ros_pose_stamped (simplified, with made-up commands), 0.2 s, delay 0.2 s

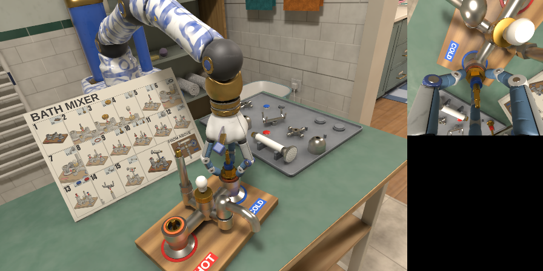R 681 15 111, -3 -2 -100, -98 -21 3, 41, tips 0 -27 147, 25 15 146, -24 14 146. Base. Camera 1071 -267 498, -74 43 -52, 57 81 -13
pose: {position: {x: 0.6812, y: 0.0154, z: 0.1112}, orientation: {x: 0.779, y: -0.627, z: -0.006, w: 0.015}}
gripper: {position: 0.0406}
thumb: {thumb_x: 0.0000, thumb_y: -0.0274, thumb_z: 0.1465}
index: {index_x: 0.0254, index_y: 0.0151, index_z: 0.1463}
middle: {middle_x: -0.0240, middle_y: 0.0143, middle_z: 0.1465}
base: {forward: 0.0000, left: 0.0000, turn_left: 0.000}

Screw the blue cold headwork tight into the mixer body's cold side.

pose: {position: {x: 0.6806, y: 0.0152, z: 0.1112}, orientation: {x: 0.939, y: -0.342, z: -0.009, w: 0.010}}
gripper: {position: 0.0400}
thumb: {thumb_x: 0.0000, thumb_y: -0.0272, thumb_z: 0.1465}
index: {index_x: 0.0246, index_y: 0.0144, index_z: 0.1463}
middle: {middle_x: -0.0242, middle_y: 0.0142, middle_z: 0.1463}
base: {forward: 0.0000, left: 0.0001, turn_left: 0.000}
